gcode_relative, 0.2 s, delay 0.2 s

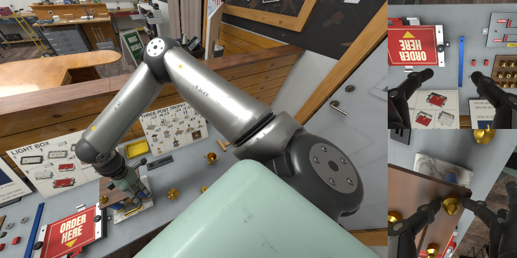R 424 36 195, 0 0 -100, -99 -15 1, 30, tips 0 -26 145, 23 81 144, 0 22 147, -23 78 145. L 514 500 262, -1 0 -100, 33 94 0, 55, tips 0 37 144, 23 -102 129, 0 -36 147, -23 -103 129. Base. Camera 116 -46 787, 51 -42 -75, -63 -77 0

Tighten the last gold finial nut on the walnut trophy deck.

T1 G91 G1 X0.5 Y-1.1 Z0.2 A0.0 B0.2 C25.0 S30.7
T1 M100 (index) 0.0 5.2 -4.2
T1 M100 (ring) 0.0 6.1 -4.8
T2 G91 G1 X0.0 Y0.0 Z0.0 A0.0 B0.0 C0.0 S55.7
